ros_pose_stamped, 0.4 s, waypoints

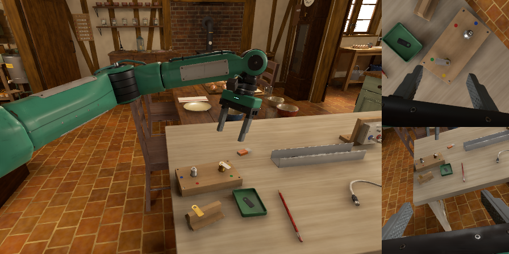R 581 -60 300, 12 87 -48, 99 -16 -3, 110. L 614 489 176, -27 -11 -96, -51 86 5, 70. Camera 379 -43 473, 18 88 -44, 98 -21 -1
right_pose: {position: {x: 0.5813, y: -0.0600, z: 0.3003}, orientation: {x: -0.659, y: -0.551, z: -0.381, w: 0.342}}
right_gripper: {position: 0.1100}
left_pose: {position: {x: 0.6143, y: 0.4891, z: 0.1761}, orientation: {x: 0.263, y: -0.954, z: 0.016, w: 0.146}}
left_gripper: {position: 0.0704}

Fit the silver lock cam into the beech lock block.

finished: true
